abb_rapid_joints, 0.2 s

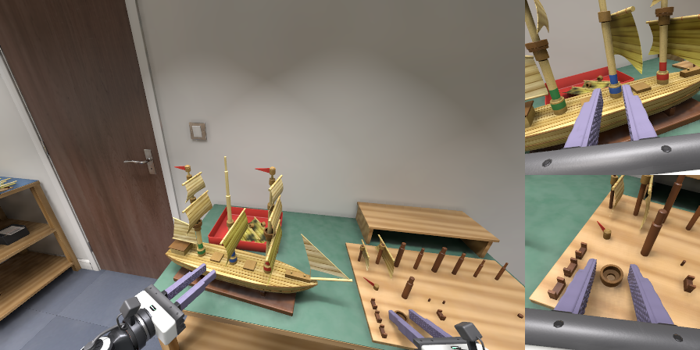R joints 65 83 -125 111 -43 -45 -45, 449 -457 36, 86 -11 -50, -12 -99 0, 47. L joints 20 38 -44 94 -38 6 79, 587 83 141, 74 -67 -9, -67 -74 0, 30. Torso joints 390. Base. Camera 161 -14 624, 91 -14 -40, -15 -99 0
T_ROB_R: MoveAbsJ [65.2,82.6,-125.2,110.7,-42.9,-44.8,-45.0], vmax, fine, tool0;
T_ROB_R: g_MoveTo 47.4;
T_ROB_L: MoveAbsJ [20.1,38.0,-44.2,93.7,-38.1,6.3,78.8], vmax, fine, tool0;
T_ROB_L: g_MoveTo 29.5;
Set_torso [389.7];
Set_base [0.0,0.0,0.0];

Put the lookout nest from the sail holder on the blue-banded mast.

T_ROB_R: MoveAbsJ [64.9,81.7,-125.1,109.7,-42.8,-44.8,-44.5], vmax, fine, tool0;
T_ROB_L: MoveAbsJ [20.1,38.1,-44.1,93.8,-38.1,6.3,78.8], vmax, fine, tool0;
Set_base [0.2,0.1,0.0];
